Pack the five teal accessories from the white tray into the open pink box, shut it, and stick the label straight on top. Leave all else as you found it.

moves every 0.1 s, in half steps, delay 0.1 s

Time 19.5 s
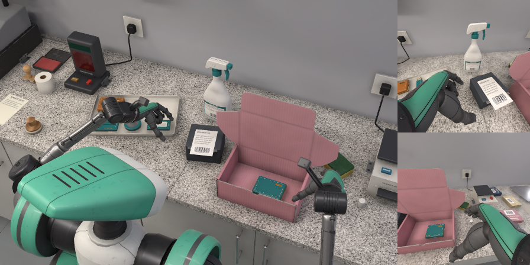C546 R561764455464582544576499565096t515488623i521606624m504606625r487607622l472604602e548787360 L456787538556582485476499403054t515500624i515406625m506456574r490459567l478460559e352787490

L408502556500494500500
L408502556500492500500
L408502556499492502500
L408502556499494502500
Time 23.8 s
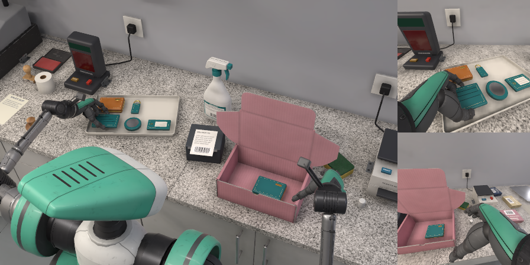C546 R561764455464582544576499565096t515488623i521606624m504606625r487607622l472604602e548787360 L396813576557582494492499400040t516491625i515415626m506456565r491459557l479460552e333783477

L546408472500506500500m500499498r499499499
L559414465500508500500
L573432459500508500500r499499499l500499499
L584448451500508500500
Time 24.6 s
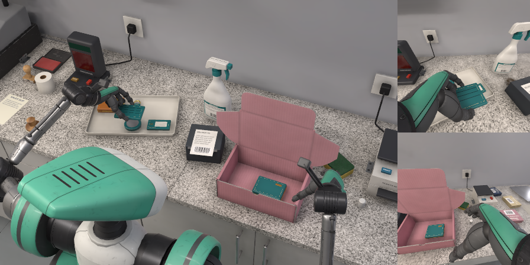C546 R561764455464582544576499565096t515488623i521606624m504606625r487607622l472604602e548787360 L427788557556582489482498402041t516491625i515415626m506455562r490458556l478459551e337780483

L599496441501508498500
L599496441500508500500
L597498440498508499500
L596498442498508499500
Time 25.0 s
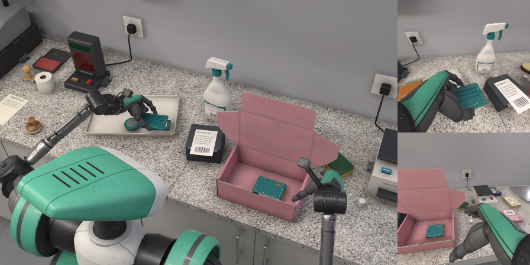C546 R561764455464582544576499565096t515488623i521606624m504606625r487607622l472604602e548787360 L447787545555582486477499403041t516491625i515415626m506455562r490458556l478459551e346784488

L596498442500506500500
L597498440501506498500
L597498440501508498500
L596498442500508500500e576506524
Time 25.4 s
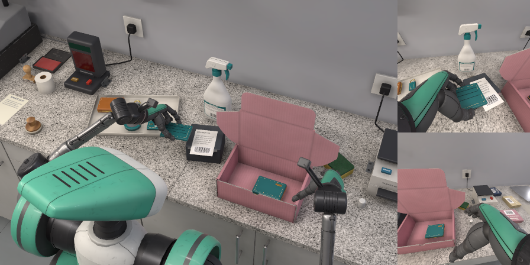C546 R561764455464582544576499565096t515488623i521606624m504606625r487607622l472604602e548787360 L468787531555582483472499404041t516491625i515415626m506455562r490458556l478459551e360788493

L598496443500506500500
L596498442500506500500
L596498442500506500500
L596498442501506498500
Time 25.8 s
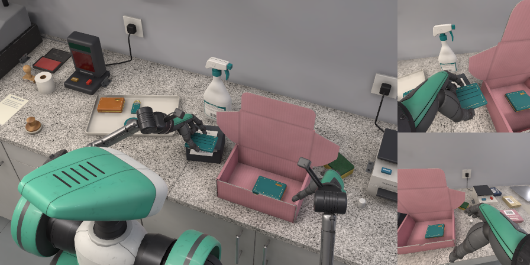C546 R561764455464582544576499565096t515488623i521606624m504606625r487607622l472604602e548787360 L488786519554582480468499405041t516491625i515415626m506455562r490458556l478459551e378790498

L596498442501506498500
L598498443500508500500e587488498
L598504445500508500500e585484493
L598512450500506500500
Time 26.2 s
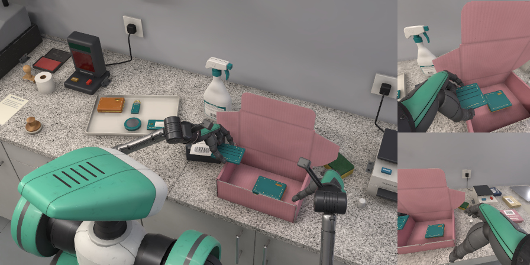C546 R561764455464582544576499565096t515488623i521606624m504606625r487607622l472604602e548787360 L509786506552582478462499407041t516491625i515415626m506455562r490458556l478459551e397789497

L596520458501506498500
L591526468501506498500
L571526481501504498500
L548522491500504500500
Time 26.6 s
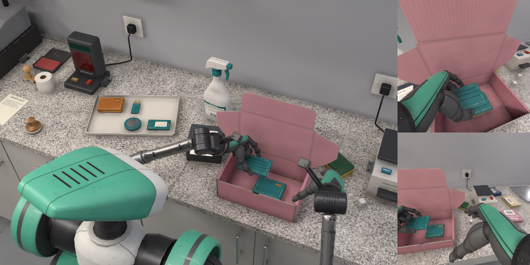C546 R562765455464582544576499565096t515488623i521606624m504606625r487607622l472604602e548787360 L529791497551582476458499409041t516491625i515415626m506455562r490458556l478459551e414787493

L522514498
hold
hold
hold
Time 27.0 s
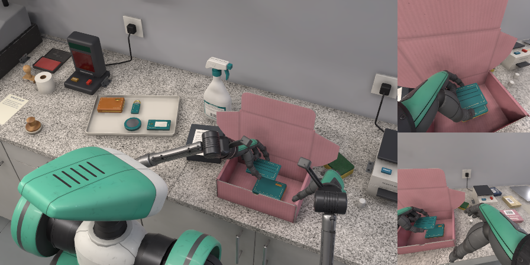C546 R561764455464582544576499565096t515488623i521606624m504606625r487607622l472604602e548787360 L534793496551582475457499410041t516491625i515415626m506455562r490458556l478459551e419787490

L505518498
L511538497
L516556495e500518491
L517562493e501518489
